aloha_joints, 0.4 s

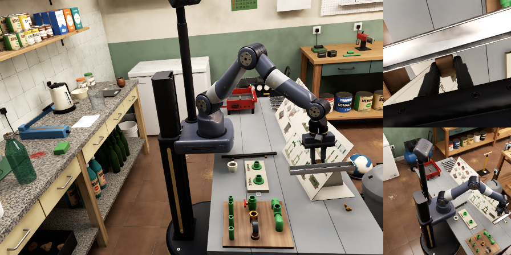R joints 37 51 66 -4 58 -128, 509 -360 218, 4 -11 -99, -100 -5 -4, 26. Torso joints 586. Base. Camera 191 -1397 914, -15 88 -44, 99 12 -10
[0.652, 0.882, 1.144, -0.074, 1.013, -2.239, 0.23, 0.586, 0.000, 0.000, 0.000]

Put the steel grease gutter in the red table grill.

[0.580, 0.608, 1.351, -0.073, 0.963, -2.219, 0.00, 0.586, 0.000, 0.000, 0.000]
